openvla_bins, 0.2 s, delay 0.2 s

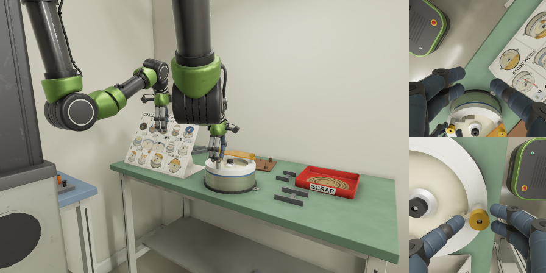R 54 80 950, 0 99 16, -47 14 -87, 31, tips 0 -25 146, 12 23 147, -12 23 146. L -171 -38 1007, 1 98 20, 9 -20 98, 30, tips 0 24 146, 12 -24 147, -12 -23 147. Base. Camera 409, -1 -98 -20

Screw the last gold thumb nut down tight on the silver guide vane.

128 128 128 128 128 128 52 128 132 128 128 125 128 128 126 128 128 128 128 128 128 128 62 128 128 128 128 128 128 128 128 128 128 128 128
